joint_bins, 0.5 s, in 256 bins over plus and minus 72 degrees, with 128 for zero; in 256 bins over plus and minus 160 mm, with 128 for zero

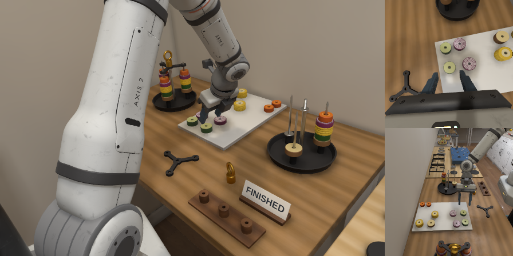R joints -29 31 109 48 37 77, 492 359 942, -4 49 -87, 100 8 -1, 52. Torso joints 500. Base. Camera 72 -319 1393, 39 76 -52, 85 -52 -11

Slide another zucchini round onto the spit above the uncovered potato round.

124 133 124 130 126 128 123 128 128 128 128
